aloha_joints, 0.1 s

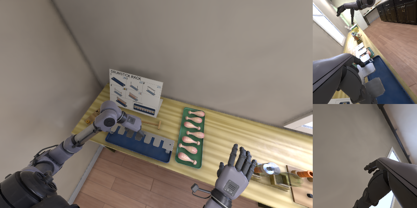R joints -25 3 138 164 14 -164, 447 -165 354, 89 -5 -45, 45 1 89, 96, tips 15 -12 123, 26 105 124, 5 106 125, -16 106 122, -40 102 103. L joints -12 39 130 67 -82 -41, 349 269 196, 0 -2 -100, -35 93 -1, 58, tips 14 3 125, 25 -95 126, 5 -45 63, -12 -43 55, -28 -40 51. Torso joints 618. Base. Camera 218 38 877, 45 30 -84, 55 -83 0
[-0.201, 0.683, 2.273, 1.165, -1.424, -0.711, 0.60, 0.014, 0.003, 0.125, 0.025, -0.095, 0.126, 0.005, -0.045, 0.063, -0.012, -0.043, 0.055, -0.028, -0.040, 0.051, -0.429, 0.052, 2.406, 2.860, 0.243, -2.859, 1.00, 0.015, -0.012, 0.123, 0.026, 0.105, 0.124, 0.005, 0.106, 0.125, -0.016, 0.106, 0.122, -0.040, 0.102, 0.103, 0.618, 0.000, 0.000, 0.000]

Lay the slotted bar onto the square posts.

[-0.202, 0.671, 2.263, 1.157, -1.428, -0.723, 0.44, 0.018, -0.030, 0.125, 0.023, -0.064, 0.125, 0.005, -0.045, 0.063, -0.012, -0.042, 0.056, -0.027, -0.040, 0.051, -0.428, 0.051, 2.405, 2.862, 0.242, -2.862, 1.00, 0.015, -0.012, 0.123, 0.026, 0.105, 0.124, 0.005, 0.106, 0.125, -0.016, 0.106, 0.122, -0.040, 0.102, 0.103, 0.618, 0.000, 0.000, 0.000]
